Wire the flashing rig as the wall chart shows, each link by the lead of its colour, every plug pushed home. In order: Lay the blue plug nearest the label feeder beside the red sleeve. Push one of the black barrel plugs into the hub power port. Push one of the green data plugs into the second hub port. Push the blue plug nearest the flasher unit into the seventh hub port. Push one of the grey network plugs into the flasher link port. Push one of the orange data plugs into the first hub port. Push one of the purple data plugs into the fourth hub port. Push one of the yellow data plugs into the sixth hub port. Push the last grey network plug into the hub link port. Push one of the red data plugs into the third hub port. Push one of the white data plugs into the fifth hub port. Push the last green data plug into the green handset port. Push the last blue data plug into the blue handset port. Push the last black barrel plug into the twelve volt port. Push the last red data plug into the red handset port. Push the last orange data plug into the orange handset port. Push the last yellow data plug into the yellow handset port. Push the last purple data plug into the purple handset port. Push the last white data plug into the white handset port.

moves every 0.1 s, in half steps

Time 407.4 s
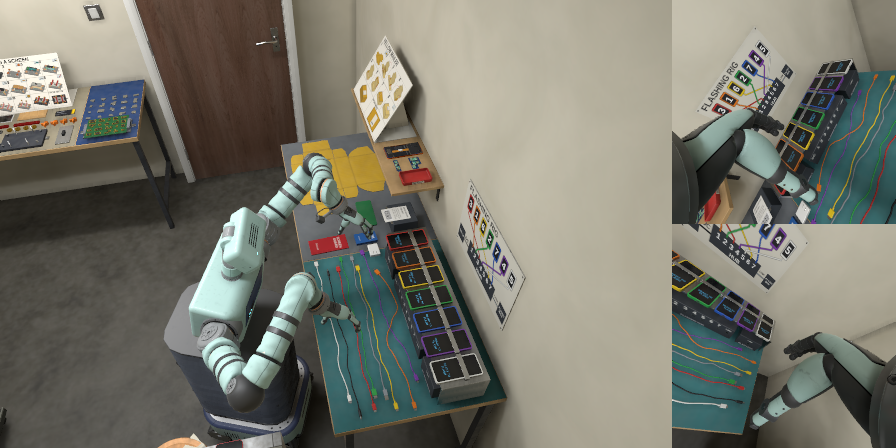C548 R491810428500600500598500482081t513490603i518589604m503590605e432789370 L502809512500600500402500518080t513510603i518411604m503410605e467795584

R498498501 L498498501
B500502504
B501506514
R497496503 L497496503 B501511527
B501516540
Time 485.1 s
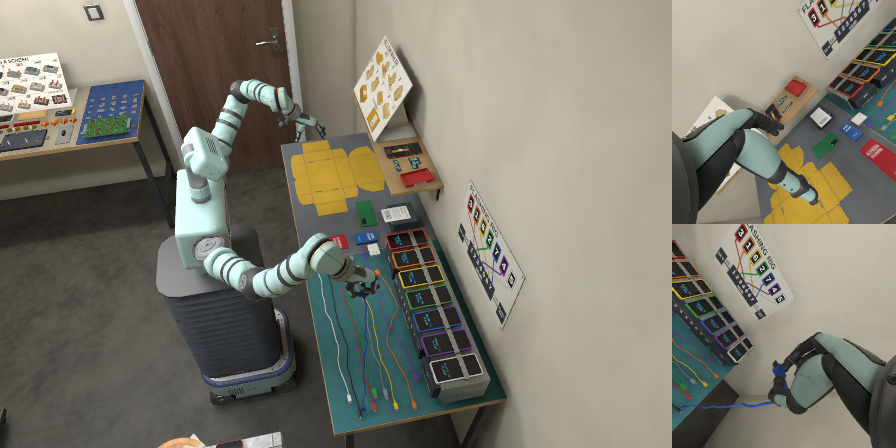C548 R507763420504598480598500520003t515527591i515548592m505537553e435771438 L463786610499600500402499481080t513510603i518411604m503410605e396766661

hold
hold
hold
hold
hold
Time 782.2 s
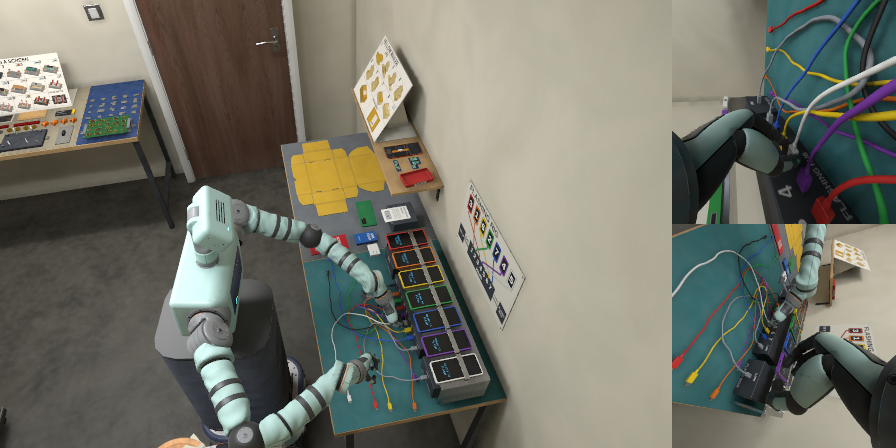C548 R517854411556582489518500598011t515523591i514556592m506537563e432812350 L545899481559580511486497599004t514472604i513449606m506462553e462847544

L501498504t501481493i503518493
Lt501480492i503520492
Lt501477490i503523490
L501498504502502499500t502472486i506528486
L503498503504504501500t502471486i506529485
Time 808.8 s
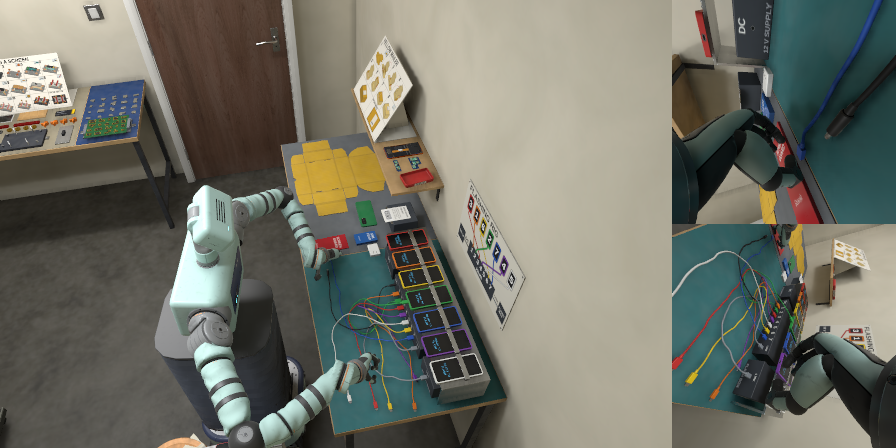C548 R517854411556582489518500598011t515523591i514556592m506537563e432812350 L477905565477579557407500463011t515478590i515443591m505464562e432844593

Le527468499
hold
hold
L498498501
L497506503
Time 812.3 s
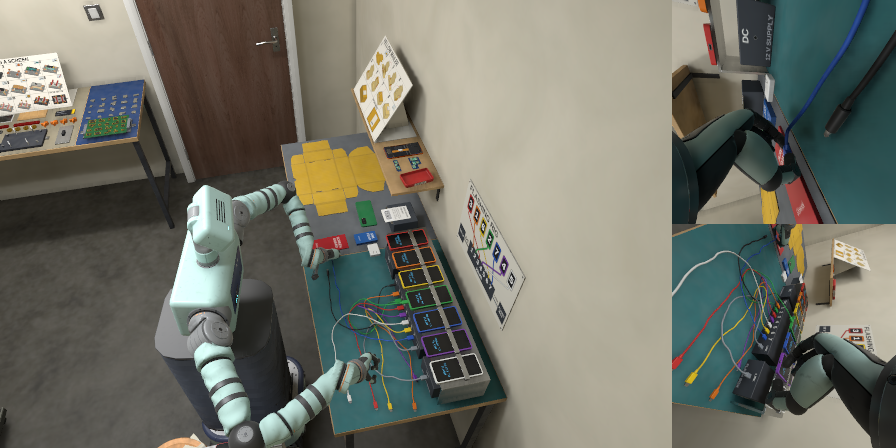C548 R518854411556582489518500598011t515523591i514556592m506537563e432812350 L478904565485579560404503472003t515474591i515454593m505464555e434838595

L516450486501526502500m500499498
L517448483501532502500
L522446484501534502500
L522446484499534503500
L521446482499534503500i502510493
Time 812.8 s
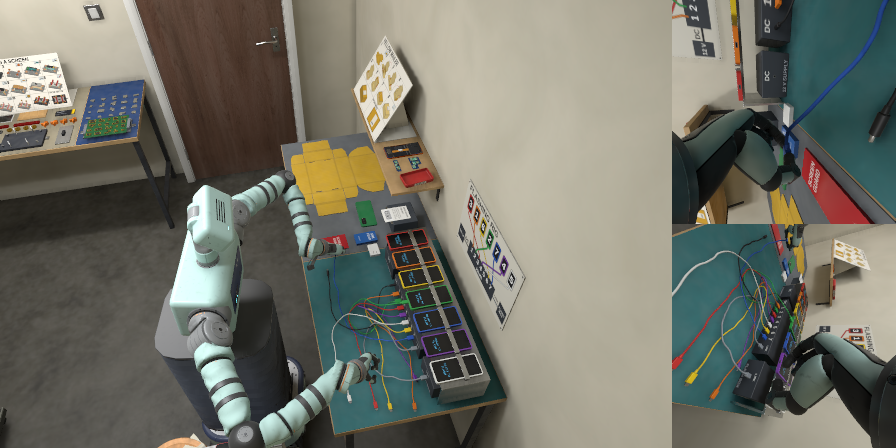C548 R518854411556582489518500598011t515523591i514556592m506537563e432812350 L485890561502579562400501502003t515474590i516454593m505463553e435827599

L525450474500534500500i501510494e505454509
L525456463500534500500
L529464449499532503500i501509494
L535470437498532501500
L537478425500532500500t502493496i496509494
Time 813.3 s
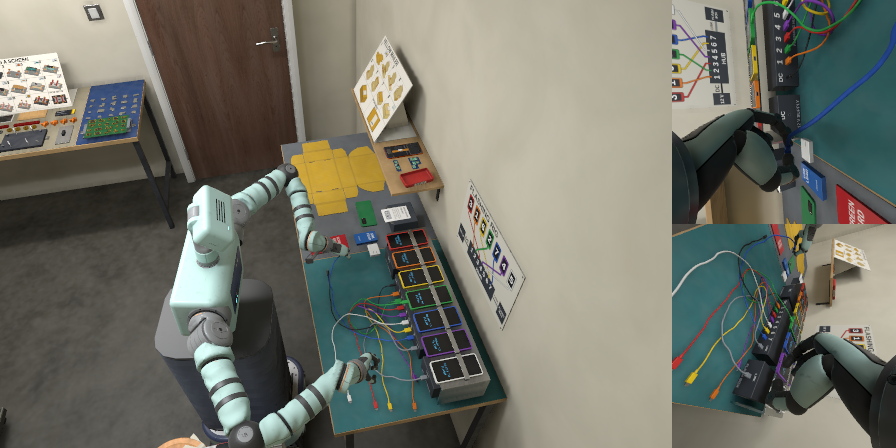C548 R518854411556582489518500598011t515523591i514556592m506537563e432812350 L494879548521579558406500534002t513474590i522456592m505463553e439819597

L538484416500530500500t503491496i496510494
L538486410499528498500t503493497i496509494m500499499e553508453
L539486407499530498500t503491496i499512492
L540486409498530501500t502489494i501513490
L540486409498530501500t503487493i501514489
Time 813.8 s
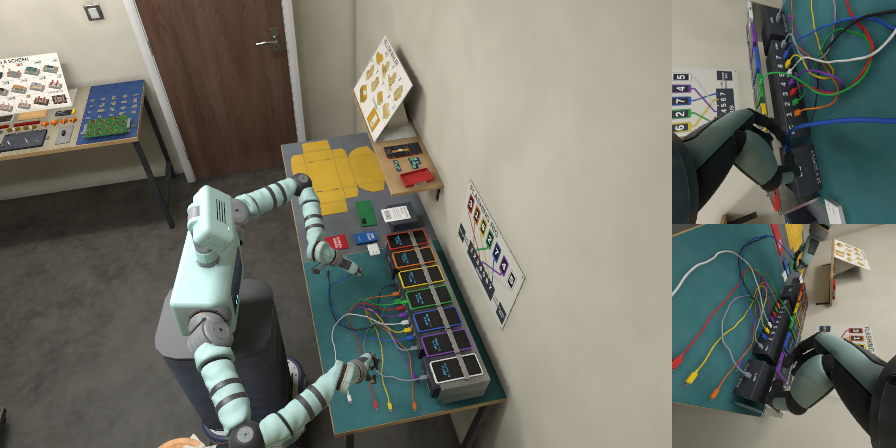C548 R518854411556582489518500598011t515523591i514556592m506537563e432812350 L506876523536579550419499559003t515474591i517454593m505462552e453821585

L539486412497530499500t503485492i502516488
L539486412497530499500t503484491i503517487e538496446
L539486412500530500500e537492444
L541486411500530500500e534492441
L540486409497530499500e532494440
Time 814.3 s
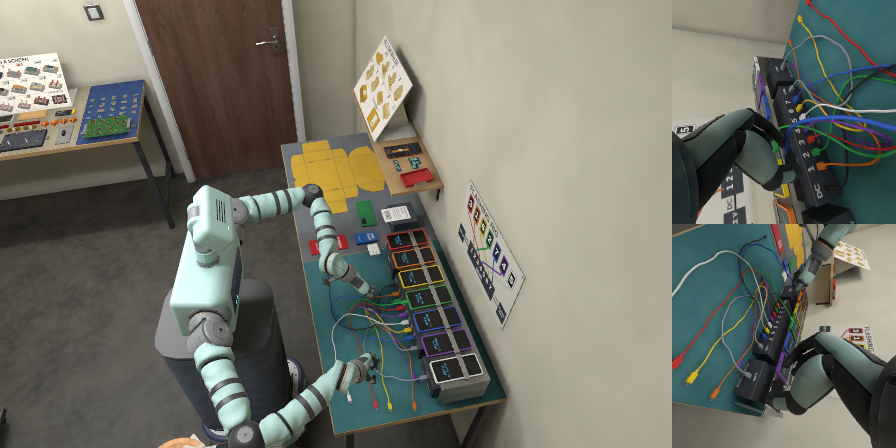C548 R518854411556582489518500598011t515523591i514556592m506537563e432812350 L518873497548579538439499579004t517474591i516454593m505462552e464820569

L541486411497530499500e528492441
L543490417497530499500e525492440
L543492425497528499500
L545498435499528498500
L549504446499526498500
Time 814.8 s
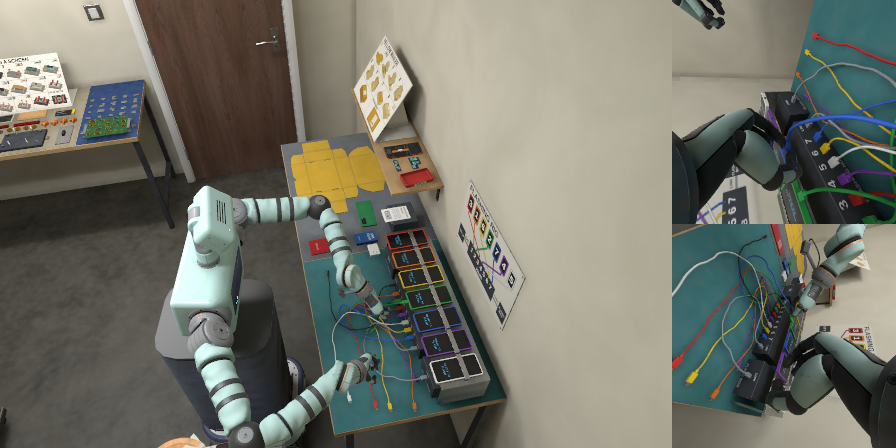C548 R518855411556582489518500598011t515523591i514556592m506537563e432812350 L531871474558578524463499593004t517474591i516454592m505462552e470818552

L552514460499522496500
L554518474499520496500
L550520484499516496500t500483490
L542518492499510496500
L531514497499506498500
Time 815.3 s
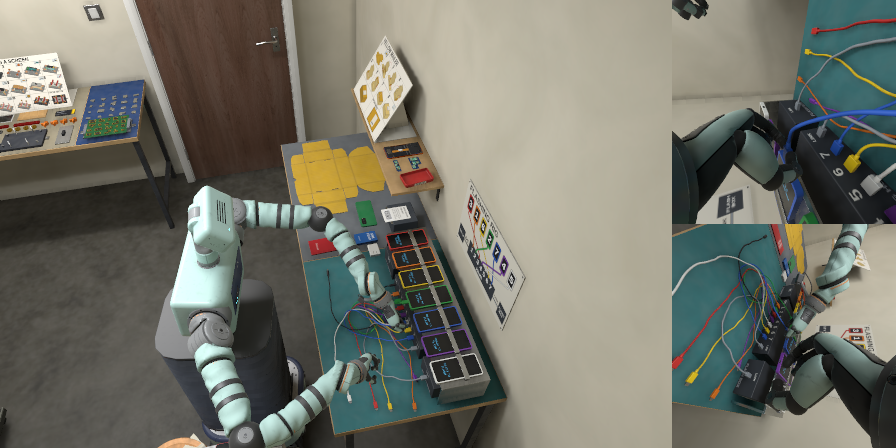C548 R518855411556582489518500598011t515523591i514556592m506537563e432812350 L545876466563577513479500598004t517474591i516454593m505462552e472819538

L522510503499504498500
L515506505t499485491i504516488
L506502504t499486492i503514489
Lt498491495i502511493
L497498503t498493496i502509494
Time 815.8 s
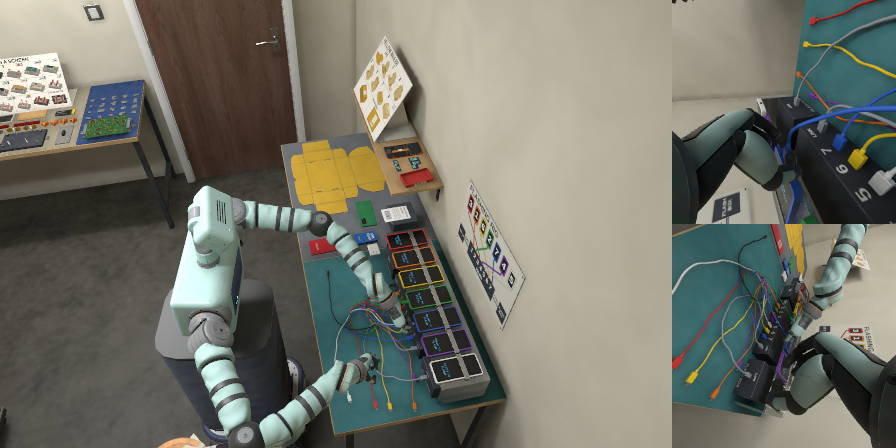C548 R518854411556582489518500598011t515523591i514556592m506537563e432812350 L549878465563576512481500598004t516474591i516454593m505462552e472819535

hold
hold
hold
hold
hold
L495496504
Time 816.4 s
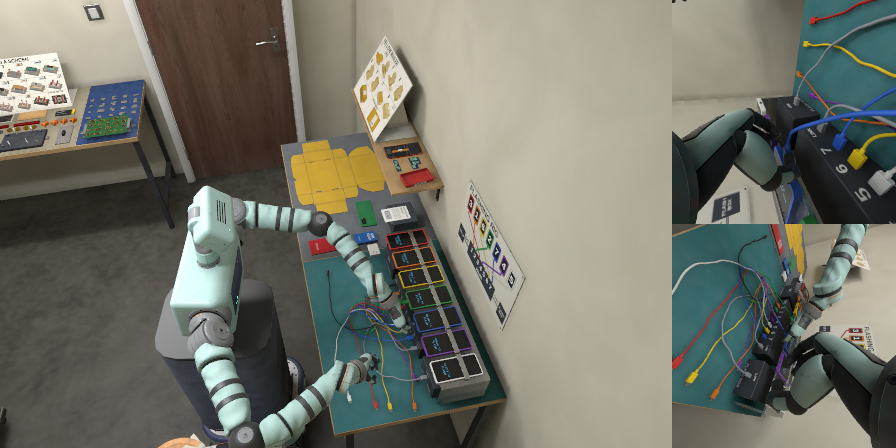C548 R518855411556582489518500598011t515523591i514556592m506537563e432812350 L550878466563576512481500598004t515474591i516454593m505462552e472819534

hold
hold
L496498501494500494500
L499500503490500489500
L501498504493502492500
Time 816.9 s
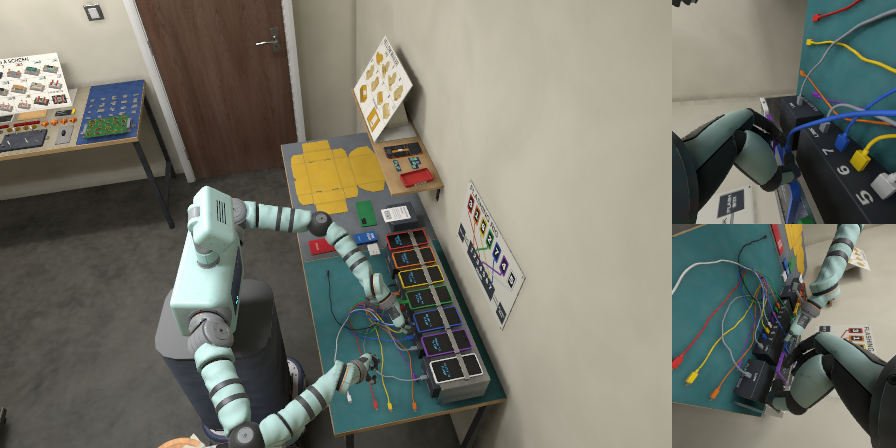C548 R518855411556582489518500598011t515523591i514556592m506537563e432812350 L550879466567574509481505598004t515474590i516454593m505462552e472822537

L501498504
L501496502502502499500
L503496501506502500500
L503496503509502501500t500493496i501510493e504476475
L503498503509502501500t501491495i502512492
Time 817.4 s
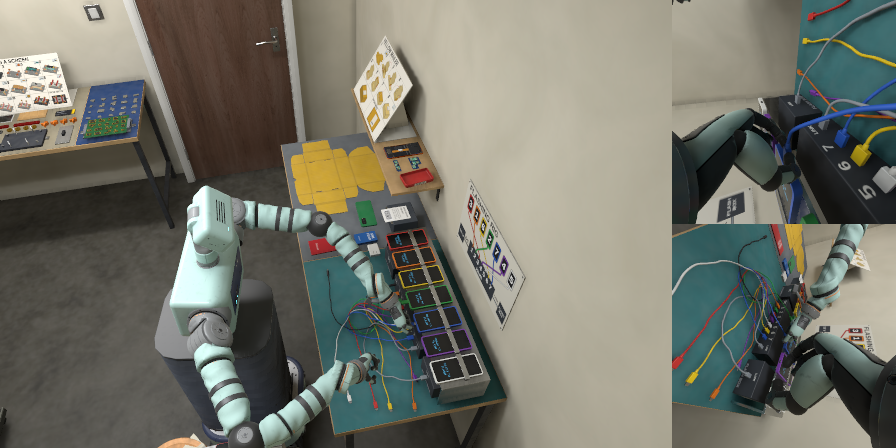C548 R517854411556582489518500598011t515523591i514556592m506537563e432812350 L551879466567573511484501599004t515474590i518454592m505462552e472819534

L501496504t500489494i501513491
Lt500487493i501514490
Lt501485492i503516489
Lt501484491i503517487
hold
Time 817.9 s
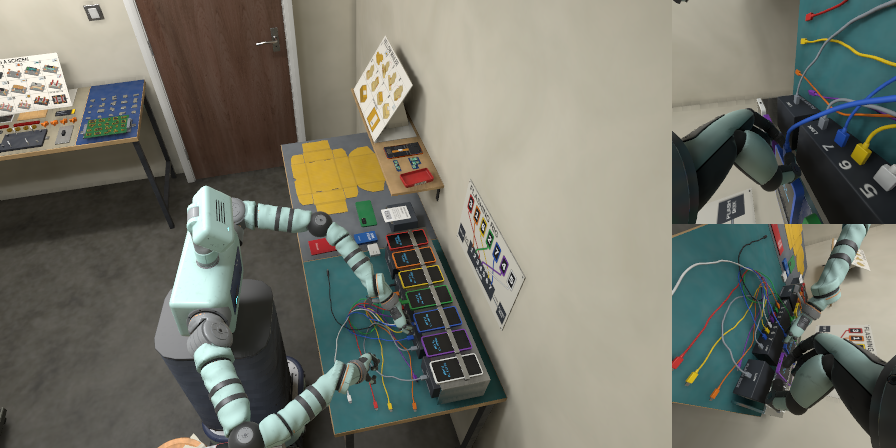C548 R517854411556582489518500598011t515523591i514556592m506537563e432812350 L551879466567573511484500599004t515474590i516454592m505462552e472818533

Li504517488
L502498506503500501500
L502498506504502501500
L503498508504502501500
L505498507
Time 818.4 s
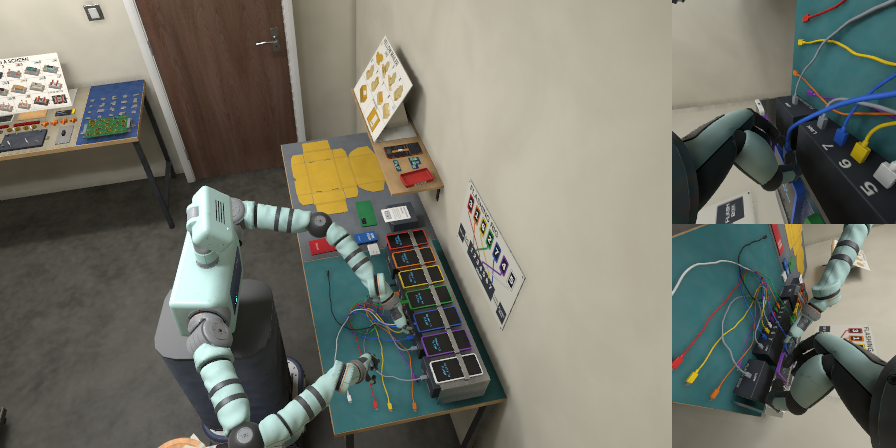C548 R517854411556582489518500598011t515523591i514556592m506537563e432812350 L551879466567573512485497599004t516474591i515454592m505462552e472817532

L505498509
L505498509
L507500508
hold
L507498508
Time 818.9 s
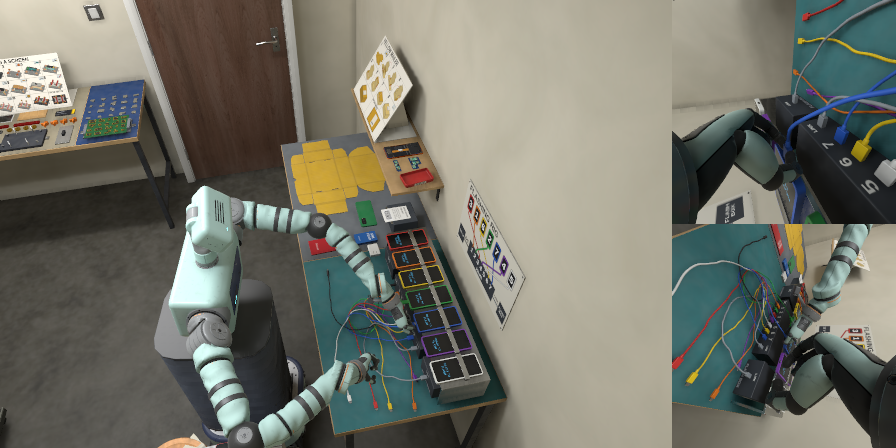C548 R517854411556582489518500598011t515523591i514556592m506537563e433812350 L552879466567573512485497599004t517474590i515454592m505462552e472818531

L507498508
L510498509
L510500509
hold
L505498509t497484491
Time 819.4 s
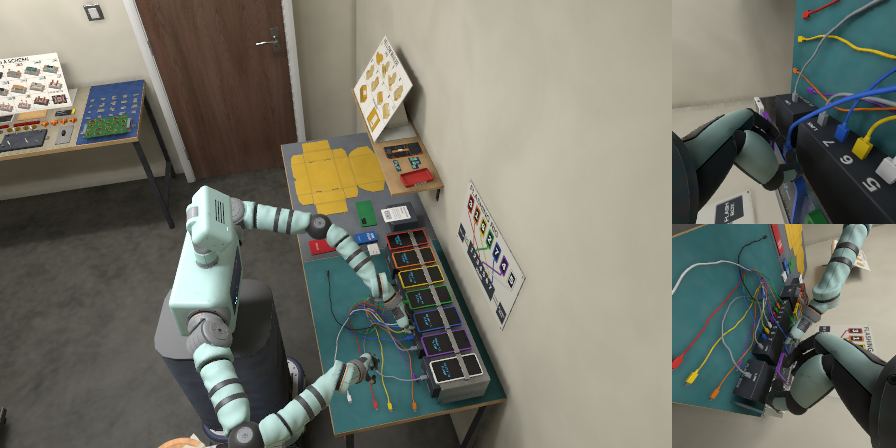C548 R517854411556582489518500598011t515523591i514556592m506537563e433812350 L553879466567574512485497599004t518474590i516454592m505462552e472818530

L507498508
hold
Lt499483491
hold
hold
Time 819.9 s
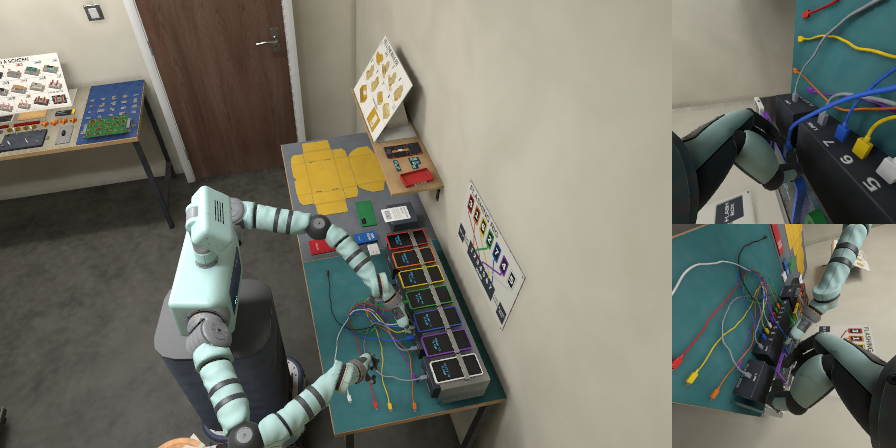C548 R517854411556582489518500598011t515523591i514556592m506537563e433813350 L553879466567573512485497599004t518474590i516454592m505462552e472818530

L500498506
L496498506t499487494i503513491
L494500506t500495498i501505497
Lt500501500i500499500
Lt500502500i500499500
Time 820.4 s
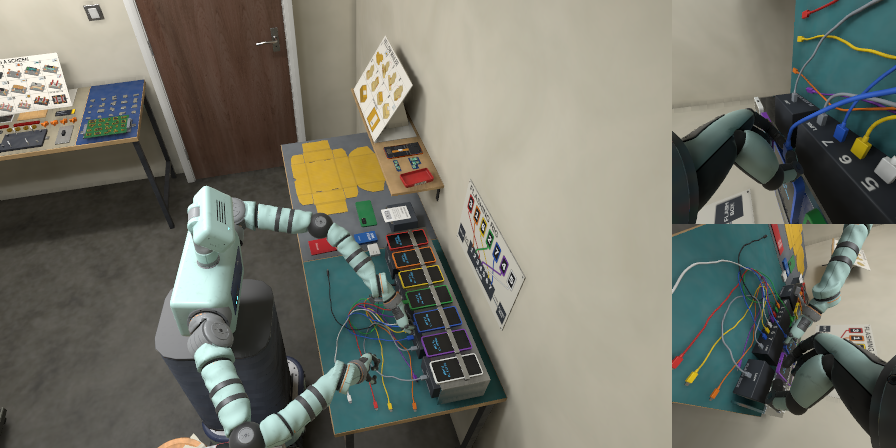C548 R518855411556582489518500598011t515523591i514556592m506537563e432812350 L553879466567573512485497599005t518475590i515453592m505462552e472818531

Lt500503500i500498500
Lt500503500i500498500
Lt499504500i499494499m500501502
Lt498501500i499493499m500501505
Lt498498500m500502506
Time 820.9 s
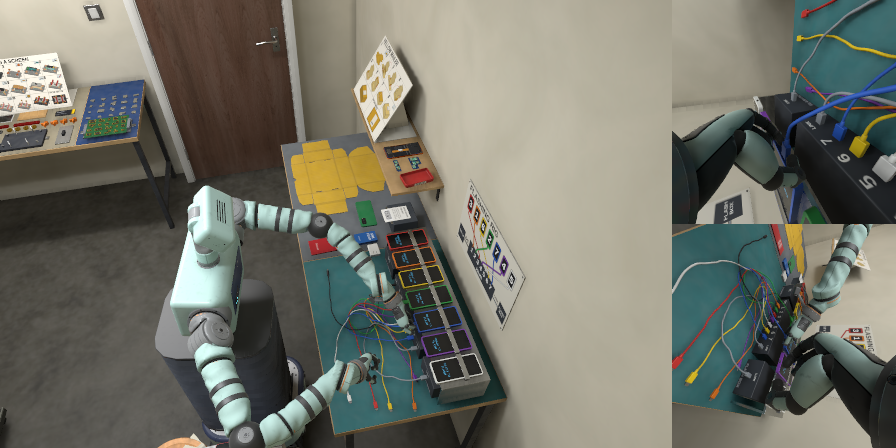C548 R518855411556582489518500598011t515523591i514556592m506537563e432812350 L553879467567574512485497599012t517479590i515446591m505463555e472818531

Lt498497500i500498500m500501506
Lm500500505
Lt499499500
Lm500500502
hold
Lm500500501
L494494502
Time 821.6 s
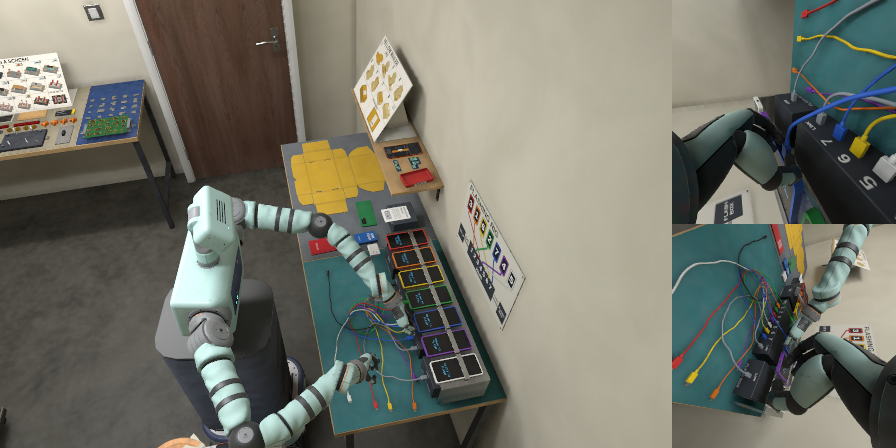C548 R518855411556582489518500598011t515523591i514556592m506537563e432812350 L553879466567574512485497599009t515476590i515445591m505464562e472818531

L494490500
L492486501
L485476501500498500500
L477464500500496500500
L465450498498490501500
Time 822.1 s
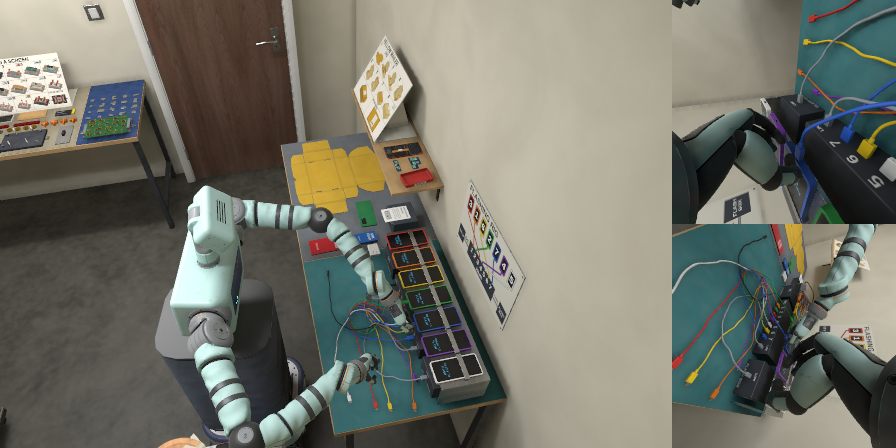C548 R518855411556582489518500598011t515523591i514556592m506537563e432812350 L550873466566574514483497598009t515476590i515445591m505463562e473814534

L455442499497486503500
L448444508497480503500
L442454521496474501500
L439472539494470502500
L439488556495468504500e492492550
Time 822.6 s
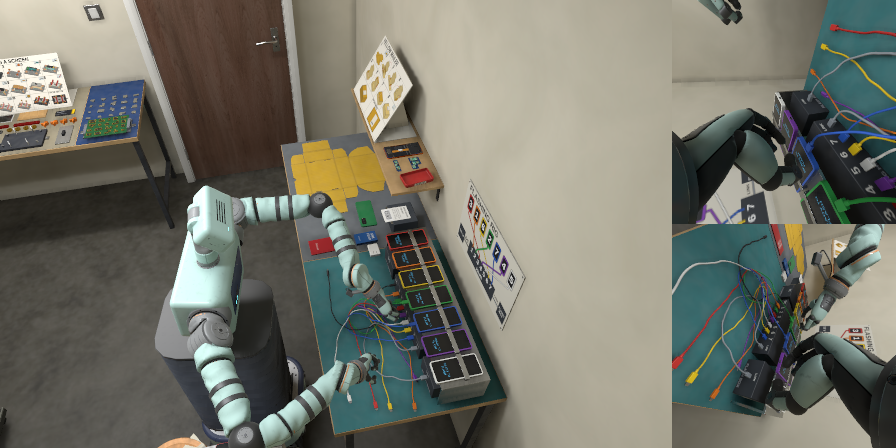C548 R517855411556582489518500598011t515523591i514556592m506537563e432812350 L535862472560576525461501592009t515476590i515445591m505463562e472808546

L439500566495466504500e490496550
L441508572495466504500
L441512574495466504500
L440512575496464506500
L440512577496464506500
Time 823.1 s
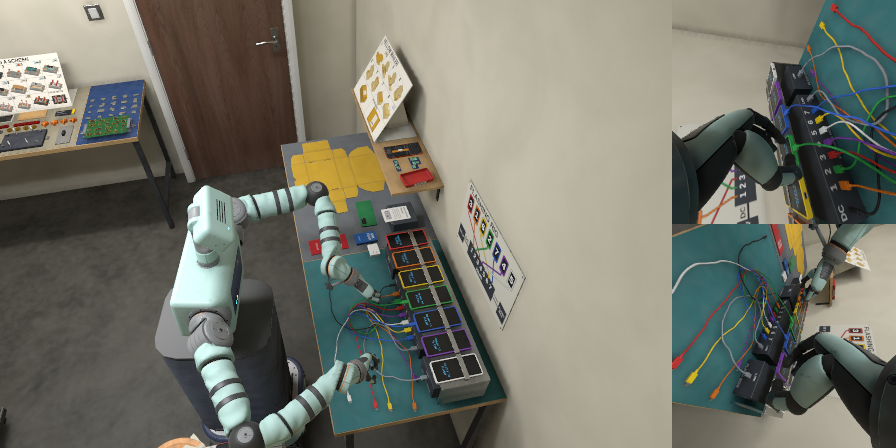C548 R518855411556582489518500598011t515523591i514556592m506537563e432812350 L518864492548579538433504574009t515476590i515445591m505463562e468809561

L440512577496464506500
L440512577496464506500e481502541
L440512577496464506500t500501500e480500539
L440516575496464506500e479504537
L441522574498464505500e479508537
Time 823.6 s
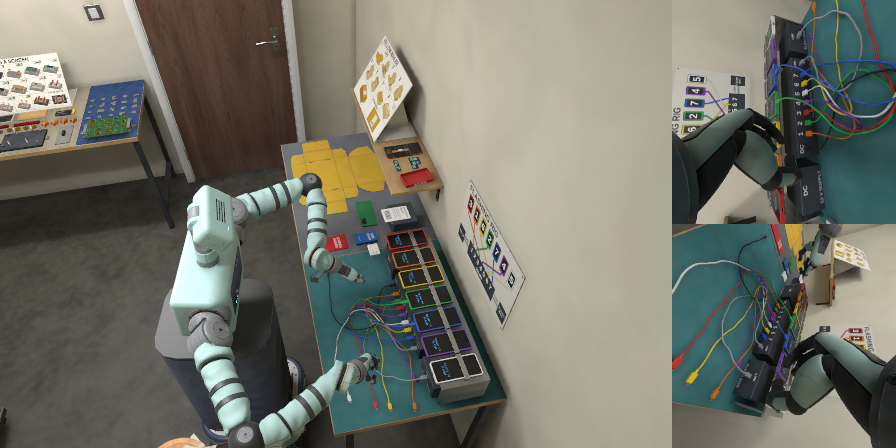C548 R517854411556582489518500598011t515523591i514556592m506537563e432812350 L502868512531583546413505548010t515477590i515445591m505463562e462810574

L445530573498464505500
L446538570495464504500
L446546570495464504500
L446550570496464506500
L448552568496466506500
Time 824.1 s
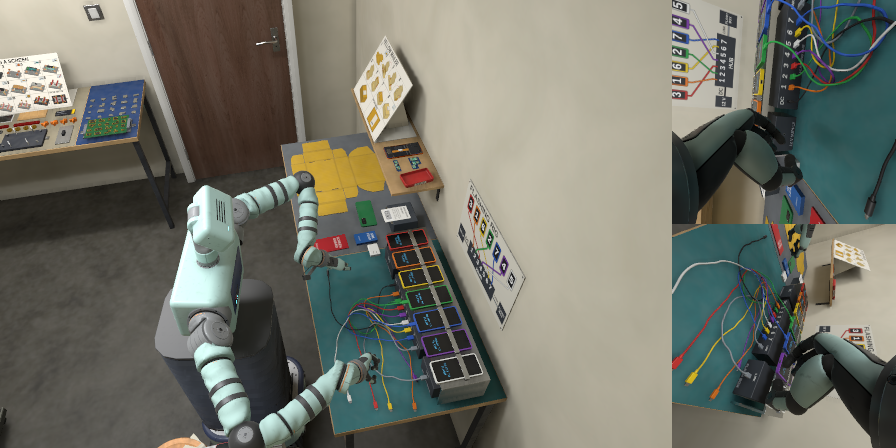C548 R518854411556582489518500598011t515523591i514556592m506537563e432812350 L487880532512587548401504517010t515477590i515445591m505463562e455816584

L449552565496466506500
L453554559497468503500e476524521
L461554550497470503500
L470554536497476503500
L481552524497482503500
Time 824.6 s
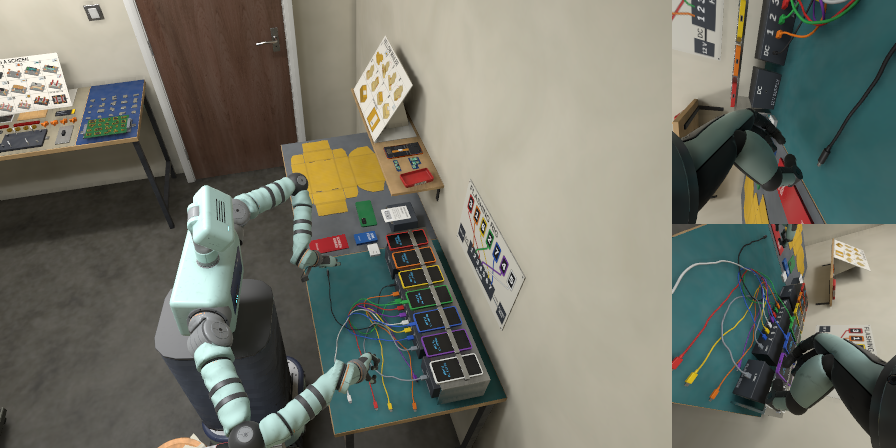C548 R517854411556582489518500598011t515523591i514556592m506537563e432812350 L477896545496589546401501490010t515477590i515445591m505463562e448824590

L490546512498486501500
L495538504498490501500
L498528501
L500516500500498500500
L498506501
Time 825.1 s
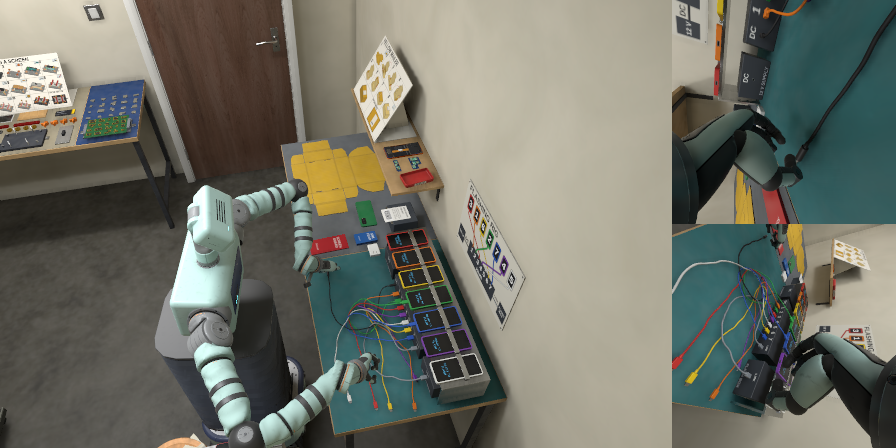C548 R518854411556582489518500598011t515523591i514556592m506537563e432812350 L476905546492589545401500483010t515477590i515445591m505463562e447830588

hold
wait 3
L500496500
L502496499
hold
hold
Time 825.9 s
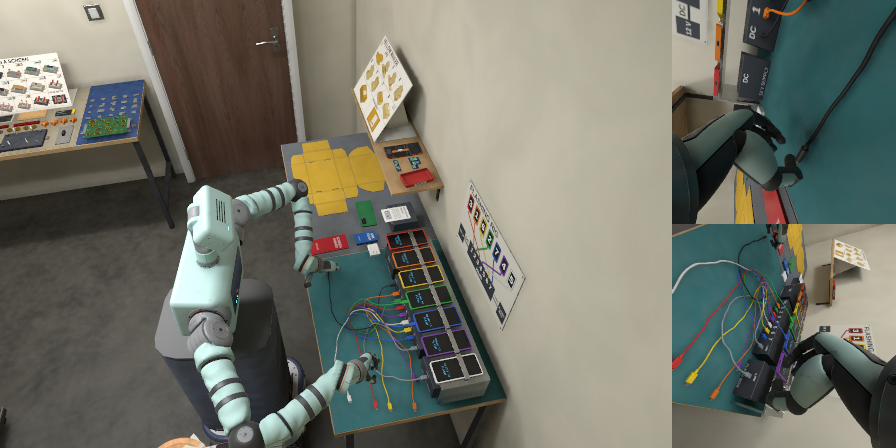C548 R518854411556582489518500598011t515523591i514556592m506537563e432812350 L476905546492589545401500483010t515477590i515445591m505463562e447830588

L497498499
hold
Le491512503
Le464544513
L498498501e442568516
Le434576511
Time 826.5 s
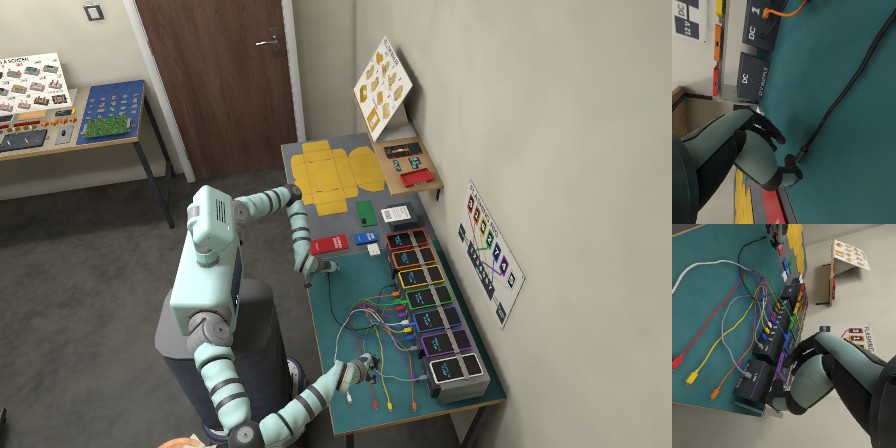C548 R518854411556582489518500598011t515523591i514556592m506537563e432812350 L477905545492589545402499483010t515477590i515445591m505463562e440839590

Le431578503
Le430578495
Le431578484
Le429576474
Le430574464
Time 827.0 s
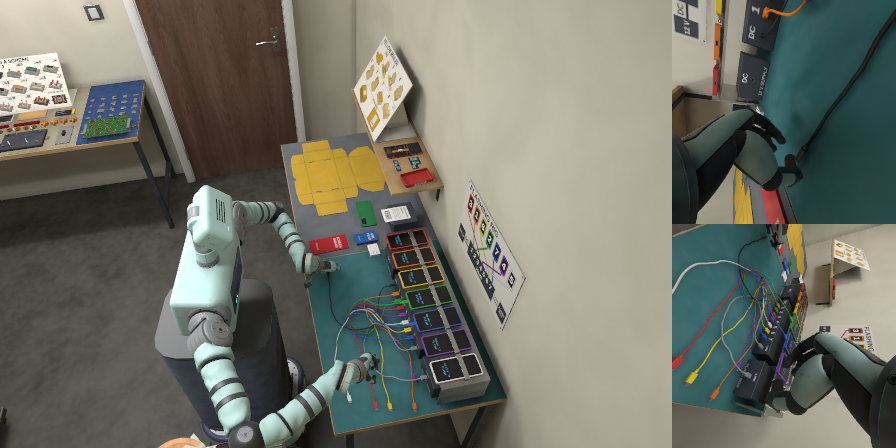C548 R518854411556582489518500598011t515523591i514556592m506537563e432812350 L477905545492589544402499483010t515477590i515445591m505463562e421860588

Le433568456
Le453548464
L498498501
L498498501
hold
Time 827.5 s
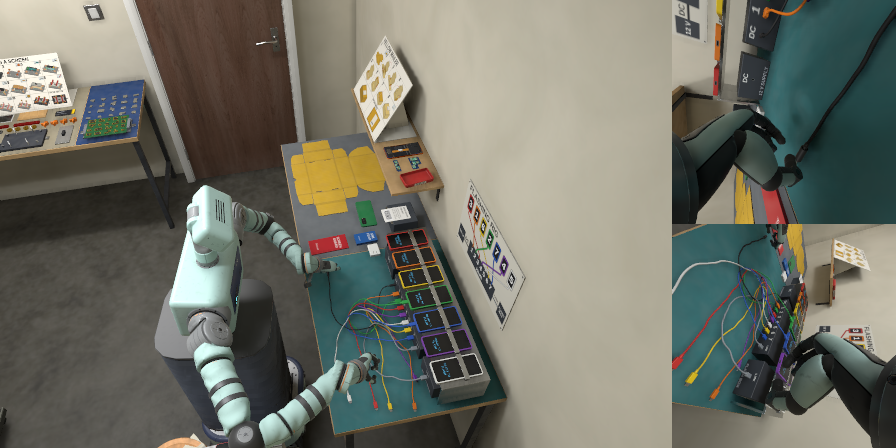C548 R518854411556582489518500598011t515523591i514556592m506537563e432812350 L476905546492589545401500483010t515477590i515445591m505463562e411870581

hold
Le495508493
Le475526473
Le459542451
L497498499e453544440
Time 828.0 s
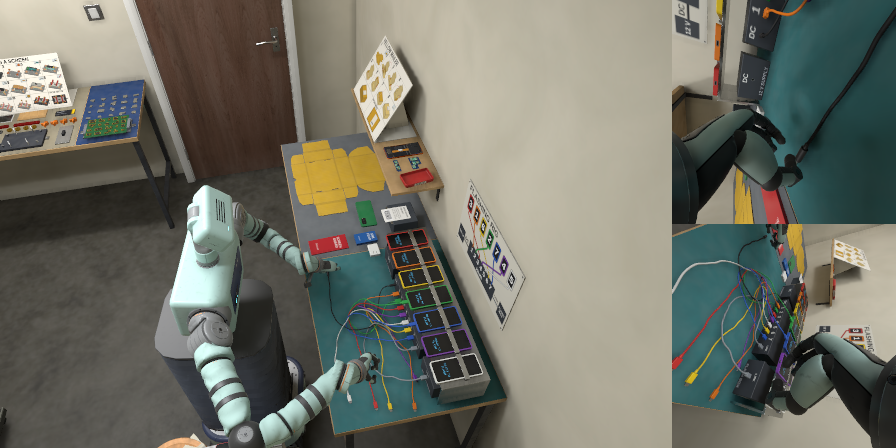C548 R517854411556582489518500598011t515523591i514556592m506537563e432812350 L476905545492589544401500483010t515477590i515445591m505463562e405875575

Le455540433
L498498501e463532437
Le480518462
hold
hold
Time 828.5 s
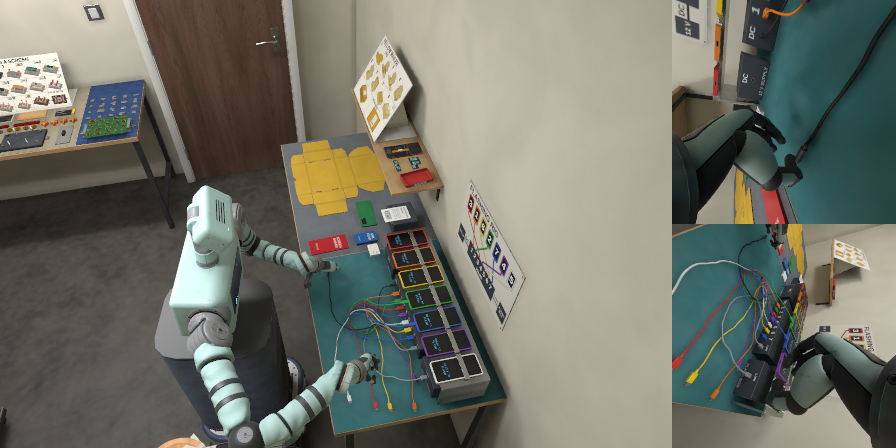C548 R518855411556582489518500598011t515523591i514556592m506537563e432812350 L476905545492589545401500483010t515477590i515445591m505463562e397882563

L497504503506504500500
L496512506513508502500
L498520505511508502500
L498526505507506502500
L499520503
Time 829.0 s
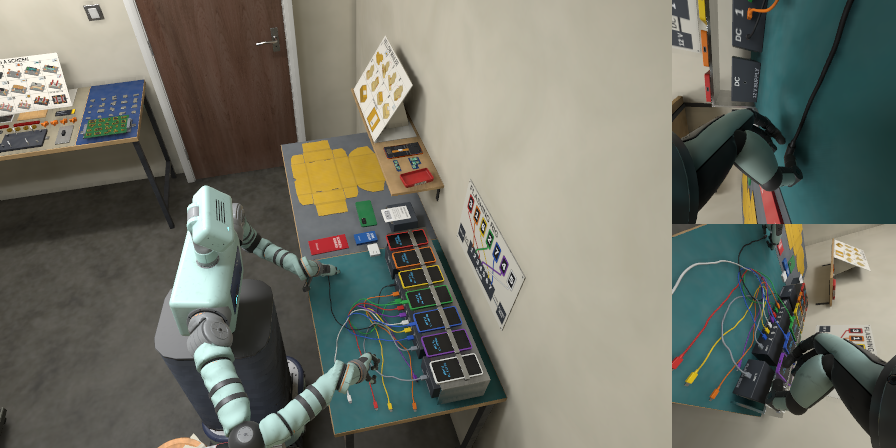C548 R517854411556582489518500598011t515523591i514556592m506537563e432812350 L476910547494585552401500488010t515477590i515445591m505463562e398881566

L499512503t500497500i500502500
L498504501501502496500t500495500i500505500
L498504501500502494500
L498504501501500496500
L496502501i501505500
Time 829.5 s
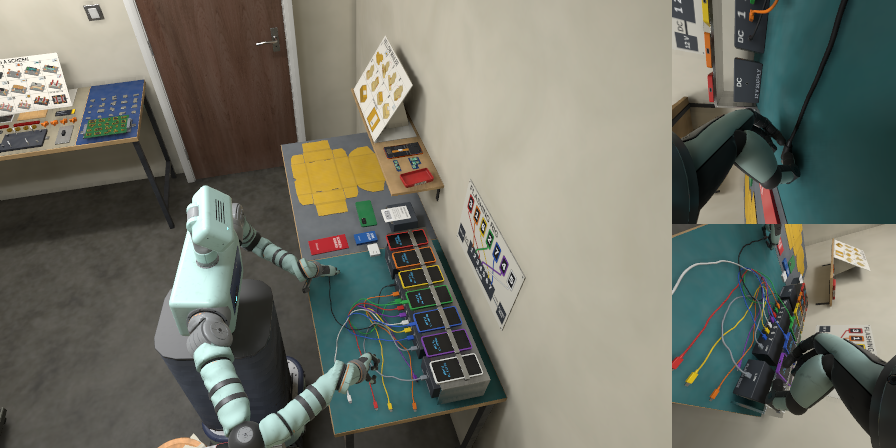C548 R517855411556582489518500598011t515523591i514556592m506537563e433813350 L477910547497585553401504489005t514473590i515447592m505463562e397880568

Li501505500
Lt501503500i501505500
L496502501t500504500i500505500
Li501506500
hold
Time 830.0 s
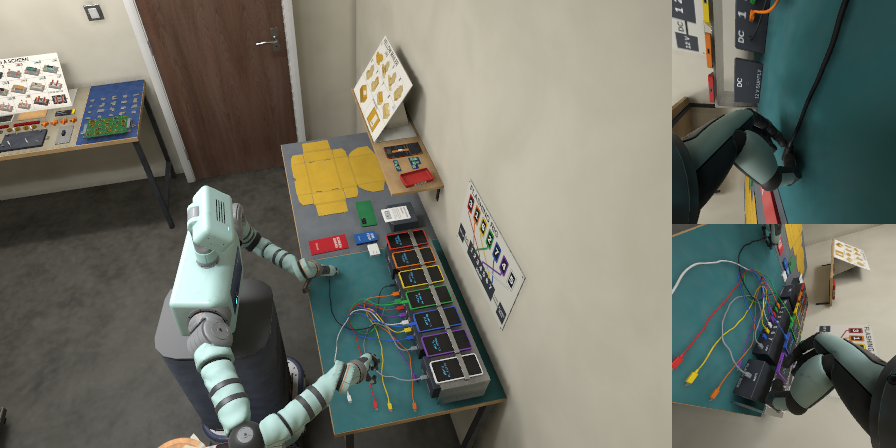C548 R518855411556582489518500598011t515523591i514556592m506537563e432812350 L477910547497585553401504489007t514476590i515449592m505463562e397880568

Li501506499
Li501506499
Li501506499
L496502501i501506499
hold
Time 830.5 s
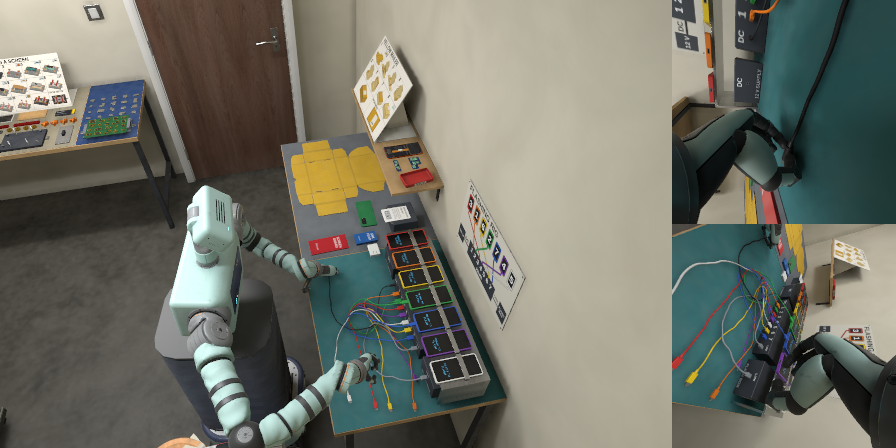C548 R518855411556582489518500598011t515523591i514556592m506537563e432812350 L477910547497585553401504489005t514476590i516454592m505463562e397880568

Lt500498500i500502499
Lt501495499i501504498m500500498
Lt501492497i501507496m500500497
L496500501
L496496501t501493497i502508496m500500497
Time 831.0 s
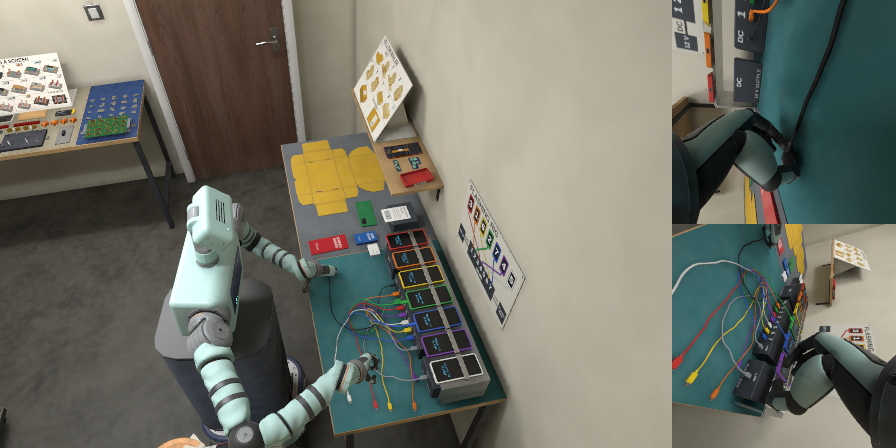C548 R517854411556582489518500598011t515523591i514556592m506537563e432812350 L476910547497585553401504489002t515474590i516455591m506463560e397880568

L496492501
L498486501t501494498i501507497m500500497
L501480502500504500500t500496499i497503498
L507474502500510500500t501497499m500500497e512490517
L513470502500514500500i498503498e519486525
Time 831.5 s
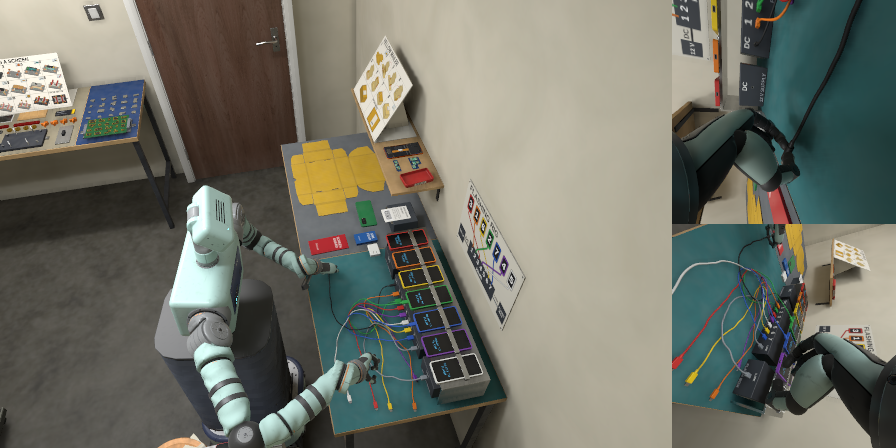C548 R517854411556582489518500598011t515523591i514556592m506537563e432812350 L478906547500585553400503494001t514473590i516455592m506463555e398880569

L518468504499520503500m500499498
L525468506499528503500
L530468506501532502500
L532466508501534502500
L532470508499536503500i501504498
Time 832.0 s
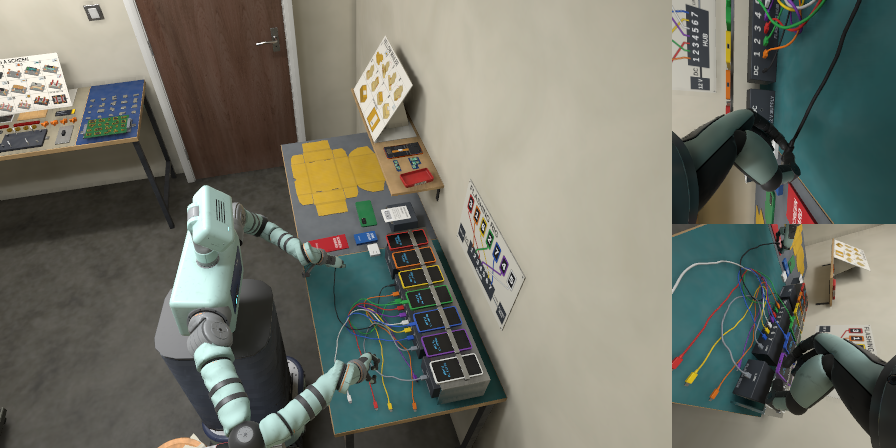C548 R518854411556582489518500598011t515523591i514556592m506537563e432812350 L486897548513585552403501523002t515473590i516455592m506462554e405872580

L534472507498536501500t500495498i501505497
L536476506500536500500i501506497m500500499
L537484504500536500500t500494497i501507496e531446544
L539492503498534501500t501493497
L542496504498534501500
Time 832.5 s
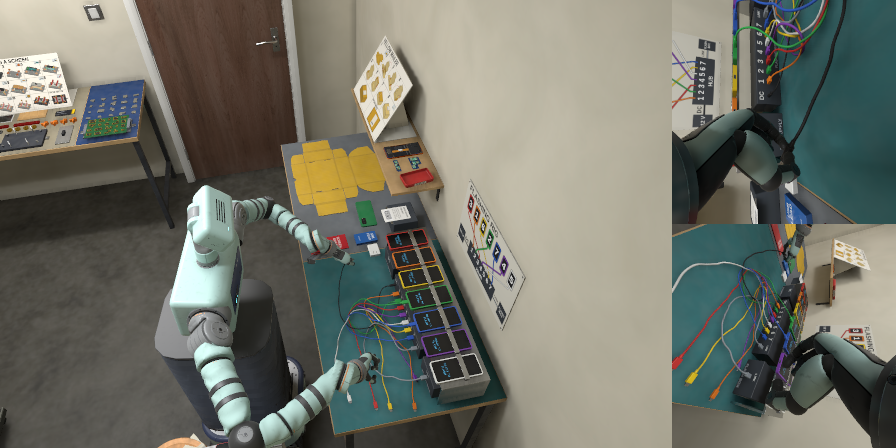C548 R518854411556582489518500598011t515523591i514556592m506537563e432812350 L498893549529585545416500554002t515473590i516456592m506462553e413858593

L541498502498536501500
L543500502498536501500
L543502502500536500500
L544502504499536498500
L544502504497536499500
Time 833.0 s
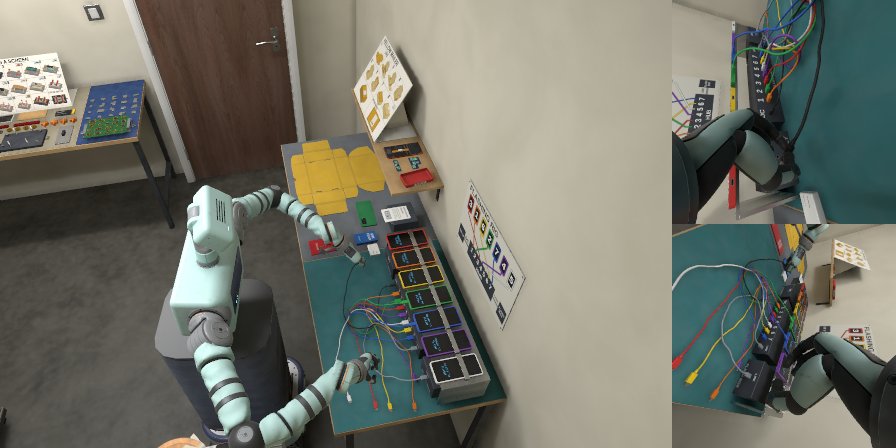C548 R518854411556582489518500598011t515523591i514556592m506537563e432812350 L511894549542585533439500579002t515473590i516456592m506462553e421847597

L543502502498536501500
L544502504500536500500
L544504504499536498500
L546506505499534498500
L546508505501530497500
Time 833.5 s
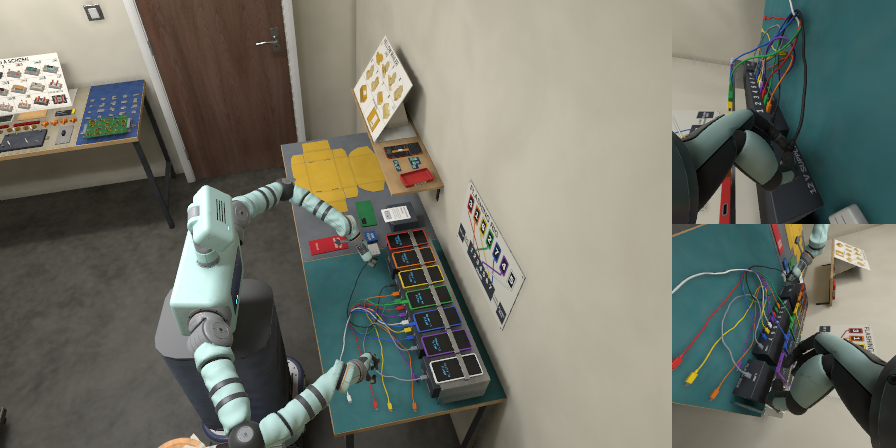C548 R518854411556582489518500598011t515523591i514556592m506537563e432812350 L524896549551584517468500595001t515473590i516456591m506462553e433837596

L542510504501526496500
L534514505501520496500
L522514503501512497500
L513512502501506497500
L507508502t500495498i501505497
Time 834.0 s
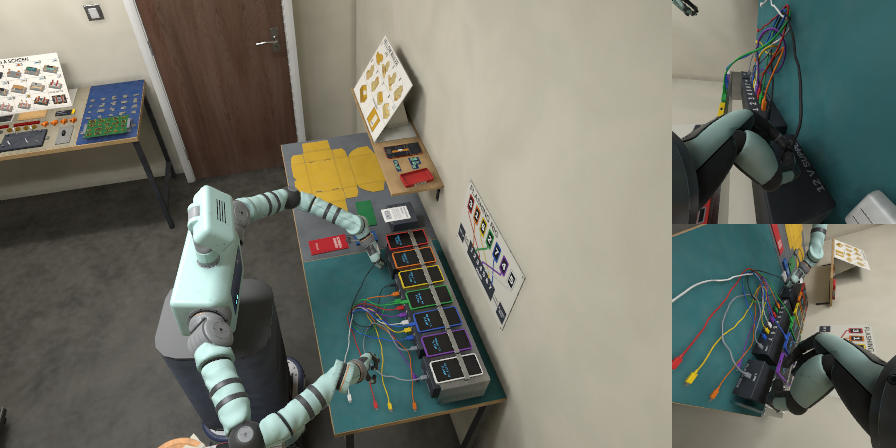C548 R518854411556582489518500598011t515523591i514556592m506537563e432812350 L532901550555583511481500598002t515473590i516456591m506462553e439842590

L502506499t500497499i501503498
L500500500500500500500
Lm500500501
hold
hold
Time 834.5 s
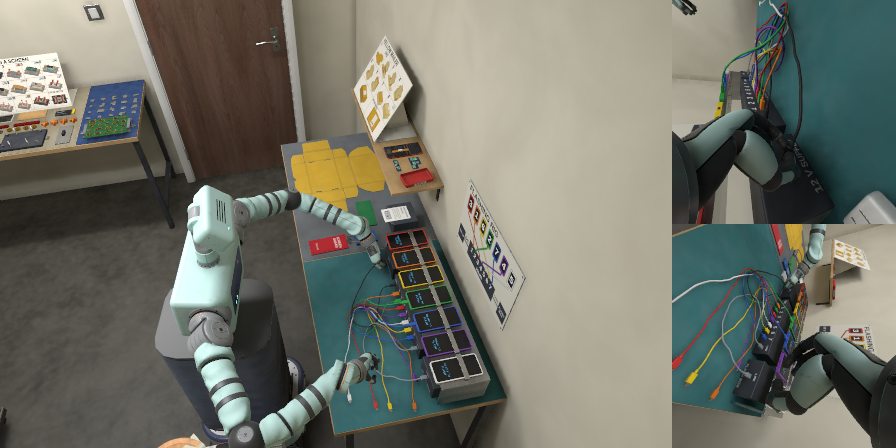C548 R518854411556582489518500598011t515523591i514556592m506537563e432812350 L533901550555583511481500598002t515474590i516456591m506462554e440843589

L499498498498502507500
L499496498496502514500
L501496497497502516500
L499496498496502514500
L497496499499500509500
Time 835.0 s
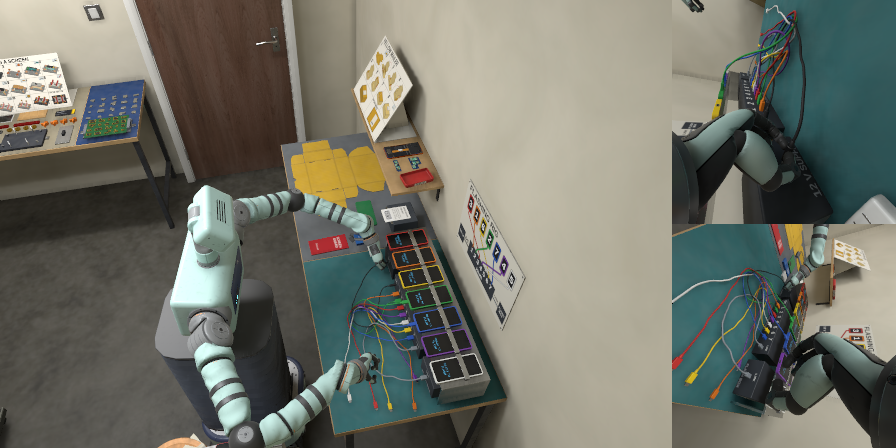C548 R518855411556582489518500598011t515523591i514556592m506537563e432812350 L533902549545589507482501598002t515474590i516456591m506462554e443842586

L497496499
L497496499500500500500
hold
hold
L500496500
L501496502
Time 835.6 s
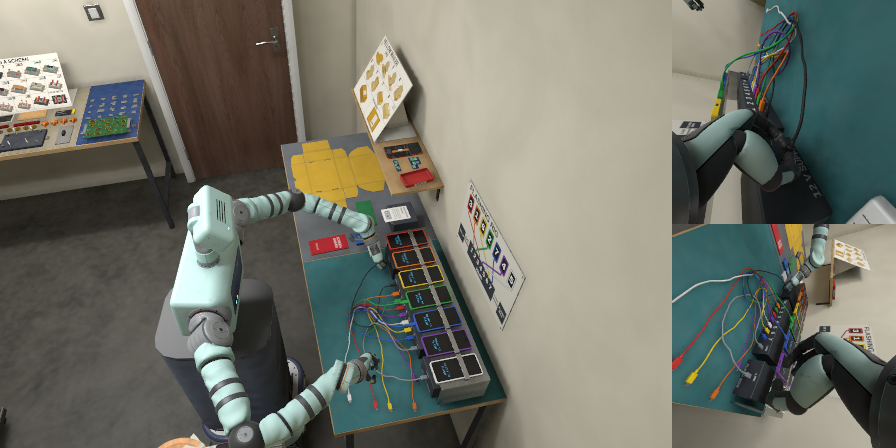C548 R518854411556582489518500598011t515523591i514556592m506537563e432812350 L533902549544589508482500598002t515474590i516456591m506462554e444841586

L501496502499500498500
L503496501
L504496501
L504496501502500499500
L503496501503502501500
